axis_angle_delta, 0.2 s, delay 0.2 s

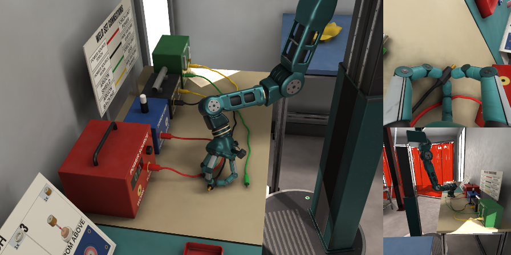R 441 226 11, 37 56 -74, 93 -18 33, 21, tips 0 -20 137, 15 9 136, -16 9 137. Base. Camera 543 1099 943, -5 -78 -62, -99 10 -5

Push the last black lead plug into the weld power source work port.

position: 0.1 0.1 -0.3; rotation: 0.28 -0.88 -0.38 0.2; gripper: 0.4; thumb: 0.0 0.3 -0.2; index: -0.6 -0.3 -0.3; middle: 0.6 -0.3 -0.4
base: 0.0 0.0 0.0
